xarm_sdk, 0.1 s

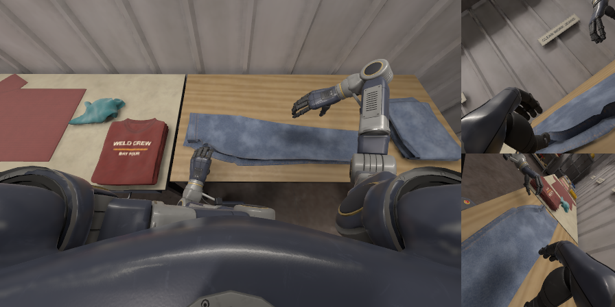R 522 -339 992, 15 0 -99, -3 100 -1, 96, tips 15 -12 123, 21 106 124, 4 106 126, -13 107 122, -28 104 102. L 359 90 908, 76 -16 -63, -62 13 -78, 37, tips 15 -21 124, 21 -72 125, 4 -73 125, -12 -73 122, -27 -75 109. Base. Head 0 66. Camera 93 -2 1537, 41 0 -91, 0 -100 0
right.set_servo_cartesian([521.5, -339.3, 992.4, -179.7, 8.5, -178.0])
right.set_gripper_position(850)
right.move_thumb(15.5, -12.3, 122.9)
right.move_index(20.8, 106.2, 124.0)
right.move_middle(4.4, 106.3, 125.6)
right.move_ring(-12.8, 107.2, 121.8)
right.move_little(-28.0, 104.3, 102.3)
left.set_servo_cartesian([358.8, 90.2, 908.3, -129.0, 0.0, -101.8])
left.set_gripper_position(326)
left.move_thumb(15.1, -20.7, 124.2)
left.move_index(21.1, -72.4, 125.0)
left.move_middle(4.2, -72.6, 124.8)
left.move_ring(-12.4, -73.3, 121.8)
left.move_little(-27.1, -75.2, 109.4)
base.move(0.0, 0.0, 0.0)
head.move(0.1, 65.9)

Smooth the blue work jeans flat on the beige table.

right.set_servo_cartesian([521.6, -339.1, 992.4, -179.6, 8.5, -178.0])
right.move_thumb(15.6, -12.3, 122.9)
right.move_index(20.7, 105.3, 124.0)
right.move_middle(4.4, 106.2, 125.6)
right.move_ring(-12.7, 107.2, 121.8)
right.move_little(-27.9, 104.1, 102.1)
left.set_servo_cartesian([358.4, 80.2, 908.6, -129.0, -0.1, -101.8])
left.set_gripper_position(325)
left.move_thumb(14.7, -20.8, 123.7)
left.move_index(21.0, -72.6, 125.1)
left.move_middle(4.2, -72.8, 124.9)
left.move_ring(-12.4, -73.2, 121.8)
left.move_little(-27.1, -75.0, 109.4)
base.move(0.1, 8.7, -0.1)
